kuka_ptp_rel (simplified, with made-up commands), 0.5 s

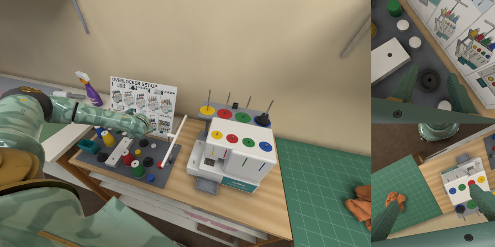R joints 154 29 -96 90 -94 143 -168, 323 -129 644, 0 0 -100, 0 100 0, 110. L joints 74 70 -107 106 55 -81 -40, 432 486 92, 32 48 -82, 83 -56 -1, 46. Torso joints 366. Base. Head 30 45. Camera 127 41 646, 62 35 -70, 50 -87 0

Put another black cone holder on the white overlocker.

R: PTP_REL {A1 -0.09, A2 0.03, A3 0.08, A4 0.13, A5 0.04, A6 -0.10, A7 0.18}
L: PTP_REL {A1 -1.59, A2 -3.67, A3 -3.35, A4 -4.92, A5 -3.59, A6 4.47, A7 2.18}
L: GRIP(50.0)
